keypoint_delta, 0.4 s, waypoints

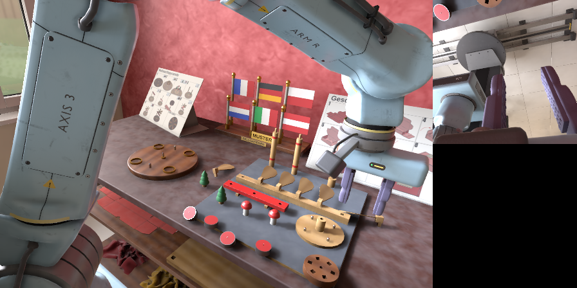R 212 236 344, 0 100 0, 80 0 -60, 36. Base. Camera 500, 1 41 91, 100 -3 0

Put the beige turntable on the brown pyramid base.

R516563570499500500500500501 B500500500
